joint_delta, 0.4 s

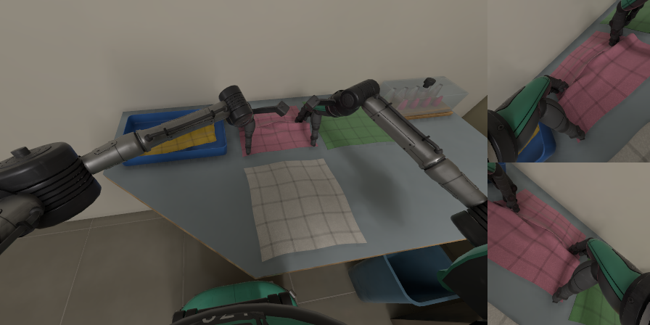R joints 35 48 -27 94 48 -64 18, 575 -296 18, -3 7 -100, 100 9 -2, 96, tips 15 -12 123, 21 104 125, 4 104 126, -13 107 121, -27 102 103. L joints 72 8 -80 75 37 -66 62, 569 -102 18, -4 -8 -100, -98 19 2, 96, tips 15 12 123, 21 -106 124, 4 -103 126, -12 -107 122, -28 -105 102. Torso joints 247. Base. Head -9 46. Camera 131 -12 471, 60 -10 -80, -15 -99 2

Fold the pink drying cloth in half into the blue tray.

R518487494478500494490500t500502501i500498501m500499499r500496500l500499501 L504489505472510508483498t500495501i500503501m500505499r500503500l500502501 B500500500 E499500
